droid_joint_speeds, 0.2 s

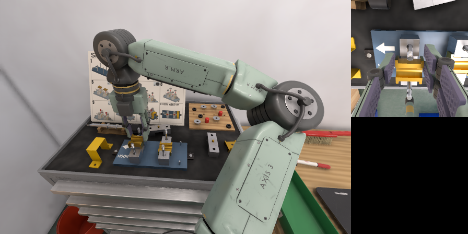R joints 42 115 -61 115 -54 103 83, 549 149 1045, 0 0 -100, 1 -100 0, 41. Torso joints 605. Base. Camera 243 6 1348, 79 5 -61, 7 -100 0

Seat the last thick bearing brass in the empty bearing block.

[0.01, -0.04, -0.04, 0.08, -0.04, -0.05, 0.00, 0.74, 0.000, 0.000, 0.000, 0.00]
